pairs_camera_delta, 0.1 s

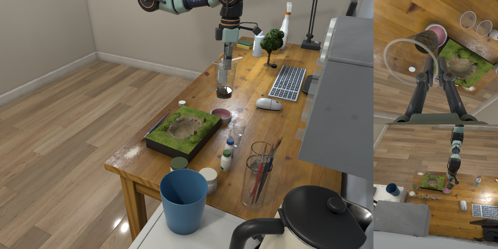R 145 -215 1004, 1 85 53, 4 53 -85, 7. Base. Camera 624, 0 -82 -57

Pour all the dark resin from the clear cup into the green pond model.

position x=-26 y=+28 z=-37 rotation rx=-7.4 ry=-2.9 rz=-2.2 grip=-7 | base forward=+0 left=+0 turn_left=+0.0
